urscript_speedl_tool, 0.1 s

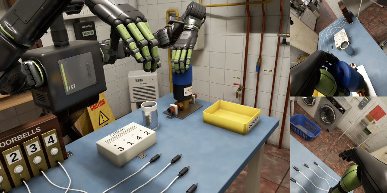R -38 108 466, 0 100 0, 80 0 -60, 96, tips 15 -12 123, 21 106 124, 4 106 125, -13 107 122, -28 104 102. L 121 245 877, -1 100 0, 56 0 83, 75, tips 15 -4 124, 21 -96 126, 4 -93 125, -12 -90 122, -28 -89 109. Base. Camera 430, -3 38 93, 100 9 0

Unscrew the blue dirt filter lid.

speedl(in_tool([0.000, 0.000, 0.000, 0.00, 0.00, 0.00]), a=5) # right
rq_move(0) # right
set_thumb([0.000, 0.000, 0.000]) # right
set_index([0.000, 0.000, 0.000]) # right
set_middle([0.000, 0.000, 0.000]) # right
set_ring([0.000, 0.000, 0.000]) # right
set_little([0.000, 0.000, 0.000]) # right
speedl(in_tool([0.000, 0.000, 0.000, 0.00, 0.00, 0.00]), a=5) # left
rq_move(101) # left
set_thumb([0.000, -0.041, -0.009]) # left
set_index([-0.001, 0.030, 0.007]) # left
set_middle([0.000, 0.013, -0.001]) # left
set_ring([0.000, 0.000, 0.000]) # left
set_little([0.000, 0.000, 0.000]) # left
set_base([0.000, 0.000, 0.00])
